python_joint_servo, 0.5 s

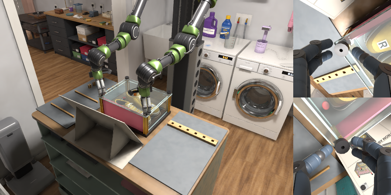R joints -7 40 49 -22 -105 -56, 681 -164 1035, 11 19 -97, 49 84 22, 32, tips 0 -25 145, 12 24 146, -12 24 147. L joints -4 40 49 22 -105 56, 681 161 1036, 15 17 -97, -64 -73 -22, 33, tips 0 26 146, 12 -25 147, -12 -24 147. Torso joints 837. Base. Camera 1463 703 1748, -69 -47 -55, -56 83 0
right.servo_j([-0.119, 0.695, 0.856, -0.385, -1.829, -0.973])
right.gripper.move(0.032)
right.move_thumb(0.000, -0.025, 0.145)
right.move_index(0.012, 0.024, 0.146)
right.move_middle(-0.012, 0.024, 0.147)
left.servo_j([-0.075, 0.696, 0.856, 0.386, -1.828, 0.973])
left.gripper.move(0.033)
left.move_thumb(0.000, 0.026, 0.146)
left.move_index(0.012, -0.025, 0.147)
left.move_middle(-0.012, -0.024, 0.147)
torso.move(0.837)
base.move(0.000, 0.000, 0.000)

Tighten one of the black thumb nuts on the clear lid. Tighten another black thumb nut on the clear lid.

right.servo_j([-0.130, 0.606, 1.011, -0.427, -1.352, -2.095])
left.servo_j([-0.065, 0.609, 1.005, 0.426, -1.346, 2.100])
left.move_middle(-0.012, -0.025, 0.147)
